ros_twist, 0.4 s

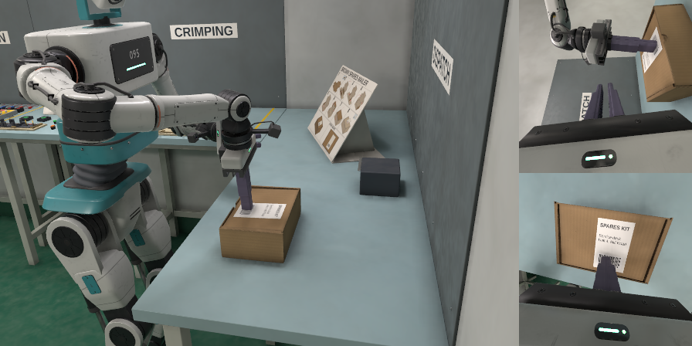R 473 -143 88, 1 17 -98, 1 -98 -17, 0. L 466 -17 207, 76 -65 8, -1 -13 -99, 12. Base. Camera 763 -1061 564, -25 89 -38, 97 25 -5

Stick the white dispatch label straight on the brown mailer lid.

right_twist: {linear: {x: 0.001, y: 0.000, z: 0.036}, angular: {x: 0.00, y: 0.00, z: 0.00}}
right_gripper: {position: 0.000}
left_twist: {linear: {x: 0.000, y: 0.000, z: 0.000}, angular: {x: 0.00, y: 0.00, z: 0.00}}
left_gripper: {position: 0.012}
cmd_vel: {linear: {x: 0.000, y: 0.000}, angular: {z: 0.000}}
